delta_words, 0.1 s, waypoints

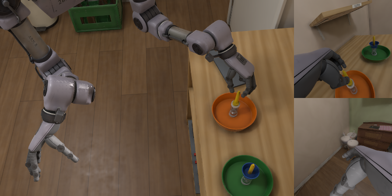R -328 839 353, 31 78 -54, -93 13 -34, 96, tips 15 -12 123, 26 105 124, 5 106 125, -16 106 122, -40 102 103. L 245 966 670, -4 95 -30, -86 12 49, 27, tips 15 -26 124, 22 -68 125, 5 -69 125, -11 -41 65, -27 -38 59. Base. Camera 1132, -7 82 56, 100 8 0

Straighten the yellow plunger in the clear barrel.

R right 0 L right 12 up 28 near 5 tipaway 0 open 2t500502500i500499500m500499500r500500501l500500500 B500499501
